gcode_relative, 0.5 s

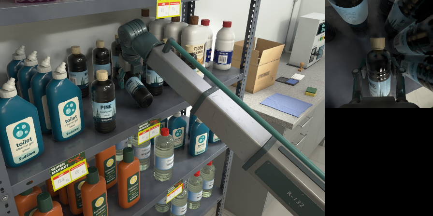R 870 -11 1334, 37 -26 -89, -27 -95 16, 56. Base. Camera 107 663 1756, 59 -66 -46, -74 -68 3

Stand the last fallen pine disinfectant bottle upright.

G91 G1 X-31.2 Y7.2 Z41.1 A-6.4 B-27.5 C1.4 S46.9
